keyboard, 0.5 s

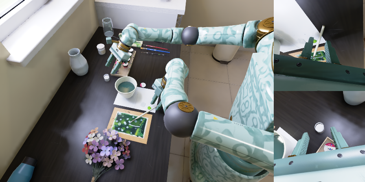R -147 623 612, -55 76 -35, -54 0 84, 56. L 81 671 411, -36 90 -25, 56 0 -83, 30. Camera 696, -1 80 59, 100 1 0

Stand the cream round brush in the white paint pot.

L> f13 q1
